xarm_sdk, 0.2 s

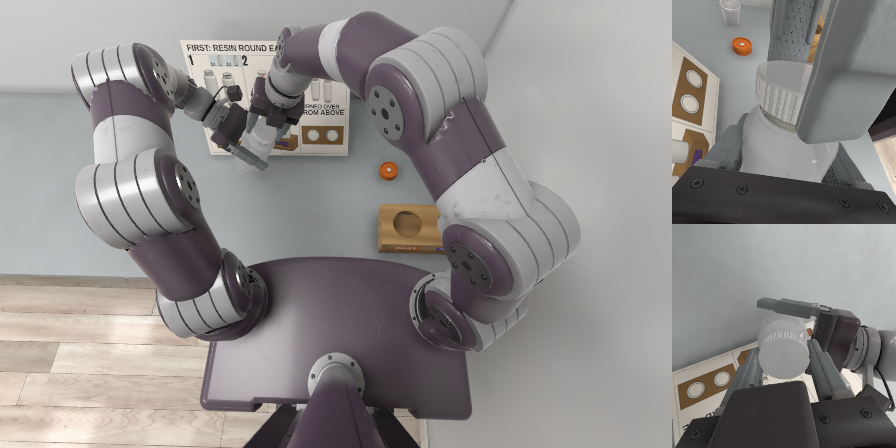R 434 176 240, 5 46 -89, -8 89 46, 54. L 429 186 161, -23 -74 -62, -97 24 8, 71. Base. Head 2 68. Camera 0 4 769, 37 1 -93, 3 -100 0
right.set_servo_cartesian([433.8, 176.3, 239.8, 152.6, 4.4, -177.3])
right.set_gripper_position(491)
left.set_servo_cartesian([429.1, 186.0, 160.5, 173.0, -51.0, -98.6])
left.set_gripper_position(638)
base.move(0.0, 0.0, 0.0)
head.move(2.0, 67.9)

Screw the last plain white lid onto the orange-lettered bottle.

right.set_servo_cartesian([433.9, 178.4, 234.8, 152.6, 4.4, -177.4])
right.set_gripper_position(402)
left.set_servo_cartesian([429.0, 186.1, 160.6, 173.0, -51.0, -98.6])
left.set_gripper_position(553)
